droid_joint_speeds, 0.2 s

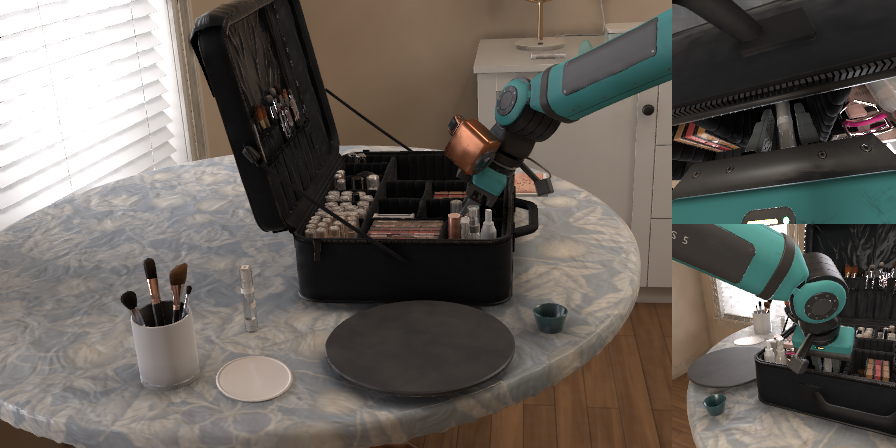R joints -1 7 110 31 44 -62, 767 94 73, 36 36 -86, -71 71 0, 30. Camera -291 1004 625, 79 -50 -36, -56 -83 -7

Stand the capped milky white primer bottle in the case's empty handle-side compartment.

[0.05, -0.11, -0.03, -0.05, 0.14, 0.04, 0.73]
